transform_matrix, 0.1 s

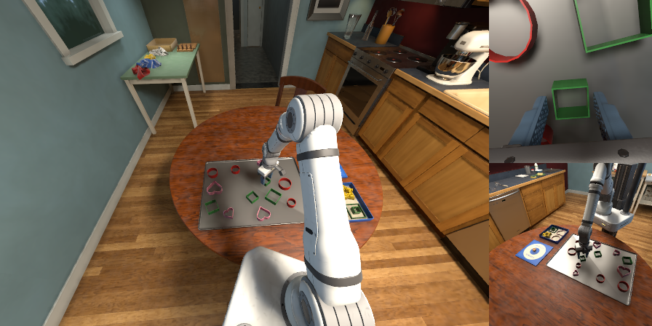R 533 235 788, 0 0 -100, -90 45 0, 49. Base. Camera -2 176 1517, 62 22 -75, 33 -94 0
matrix: -0.445 -0.896 0.001 0.533 -0.896 0.445 -0.003 0.235 0.002 -0.003 -1.000 0.788; gripper: 0.049
base: 0.000 0.000 0.000

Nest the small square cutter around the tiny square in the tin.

matrix: -0.446 -0.895 0.002 0.533 -0.895 0.446 -0.003 0.235 0.002 -0.003 -1.000 0.783; gripper: 0.045
